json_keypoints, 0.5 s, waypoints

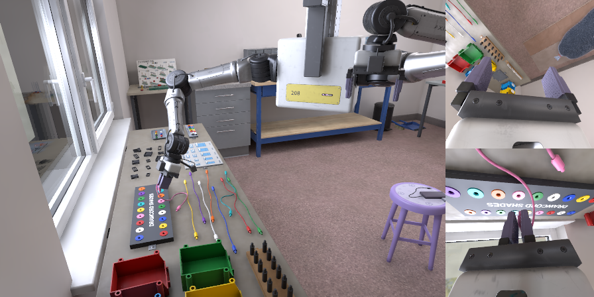R 490 -465 88, 40 -21 -89, 46 89 0, 10. L 429 221 482, 0 0 -100, 0 100 0, 94. Base. Camera 1225 250 634, -80 -47 -37, -49 87 -4
{"right": {"points": [442.0, -440.0, 194.8, 483.4, -478.3, 87.8, 497.0, -452.1, 87.8]}, "left": {"points": [429.1, 220.7, 602.2, 429.1, 277.7, 482.1, 429.1, 163.7, 482.2]}, "base": [0.0, 0.0, 0.000]}

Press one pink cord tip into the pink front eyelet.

{"right": {"points": [439.0, -440.6, 164.0, 484.1, -474.3, 57.6, 493.2, -456.5, 57.7]}, "left": {"points": [429.4, 220.7, 602.2, 429.4, 277.6, 482.2, 429.5, 163.6, 482.3]}, "base": [-0.1, -0.1, 0.000]}
